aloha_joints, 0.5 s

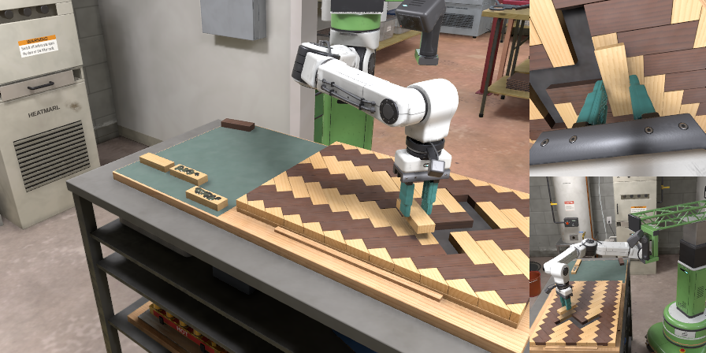R joints 20 103 -100 59 -74 89 20, 926 135 101, -1 0 -100, 30 -95 0, 34. Torso joints 326. Base. Camera 1833 -21 618, -88 -15 -45, -16 99 -2
[0.348, 1.795, -1.739, 1.029, -1.288, 1.550, 0.352, 0.37, 0.326, 0.000, 0.000, 0.000]

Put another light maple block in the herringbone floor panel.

[0.135, 1.747, -1.779, 0.740, -1.300, 1.564, 0.319, 0.27, 0.326, 0.000, 0.000, 0.000]
